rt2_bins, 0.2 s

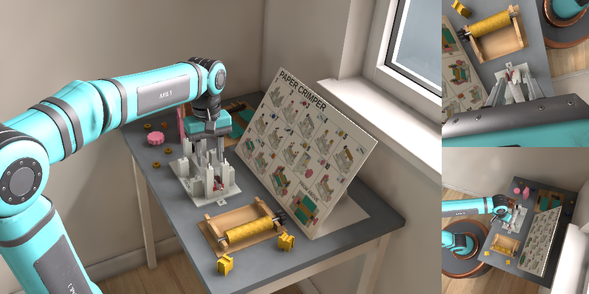R 486 97 162, -5 -12 -99, -92 39 0, 42. Camera -136 -617 903, 54 59 -60, 73 -68 0

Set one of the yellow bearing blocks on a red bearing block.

0 103 90 125 134 125 80 159
